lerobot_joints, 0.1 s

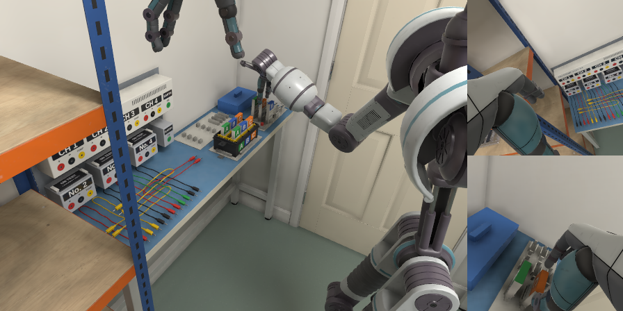R joints 22 30 25 90 -15 -101 71, 522 -766 922, 8 -3 -100, -26 -97 1, 33, tips 22 21 153, 22 95 155, 8 55 93. L joints 4 144 33 127 113 -52 63, 496 151 1451, 0 0 -100, -100 0 0, 119, tips 21 14 152, 30 -130 154, 6 -130 154. Torso joints 560. Base. Camera 273 730 1651, 20 -79 -58, -96 -28 4
{"right_j1.pos": 22.4, "right_j2.pos": 29.7, "right_j3.pos": 25.0, "right_j4.pos": 90.4, "right_j5.pos": -15.2, "right_j6.pos": -100.7, "right_j7.pos": 71.1, "right_grip.pos": 28, "right_thumb_x.pos": 21.5, "right_thumb_y.pos": 21.2, "right_thumb_z.pos": 153.5, "right_index_x.pos": 21.7, "right_index_y.pos": 95.1, "right_index_z.pos": 154.6, "right_middle_x.pos": 8.4, "right_middle_y.pos": 54.7, "right_middle_z.pos": 93.0, "left_j1.pos": 4.5, "left_j2.pos": 143.9, "left_j3.pos": 33.0, "left_j4.pos": 126.7, "left_j5.pos": 112.5, "left_j6.pos": -52.1, "left_j7.pos": 63.2, "left_grip.pos": 100, "left_thumb_x.pos": 21.4, "left_thumb_y.pos": 13.5, "left_thumb_z.pos": 151.9, "left_index_x.pos": 30.0, "left_index_y.pos": -129.6, "left_index_z.pos": 153.6, "left_middle_x.pos": 5.8, "left_middle_y.pos": -130.1, "left_middle_z.pos": 154.5, "t1.pos": 560.1, "forward.pos": 0.0, "left.pos": 0.0, "turn_left.pos": 0.0}

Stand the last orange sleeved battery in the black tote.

{"right_j1.pos": 22.1, "right_j2.pos": 29.4, "right_j3.pos": 25.0, "right_j4.pos": 90.2, "right_j5.pos": -15.4, "right_j6.pos": -100.0, "right_j7.pos": 71.5, "right_grip.pos": 22, "right_thumb_x.pos": 21.5, "right_thumb_y.pos": 25.9, "right_thumb_z.pos": 153.5, "right_index_x.pos": 21.7, "right_index_y.pos": 90.3, "right_index_z.pos": 154.6, "right_middle_x.pos": 8.4, "right_middle_y.pos": 54.7, "right_middle_z.pos": 93.5, "left_j1.pos": 4.4, "left_j2.pos": 143.9, "left_j3.pos": 33.0, "left_j4.pos": 126.7, "left_j5.pos": 112.5, "left_j6.pos": -52.1, "left_j7.pos": 63.2, "left_grip.pos": 100, "left_thumb_x.pos": 21.4, "left_thumb_y.pos": 13.5, "left_thumb_z.pos": 151.9, "left_index_x.pos": 30.0, "left_index_y.pos": -129.5, "left_index_z.pos": 153.6, "left_middle_x.pos": 5.8, "left_middle_y.pos": -130.1, "left_middle_z.pos": 154.5, "t1.pos": 560.2, "forward.pos": 0.2, "left.pos": 0.0, "turn_left.pos": 0.0}
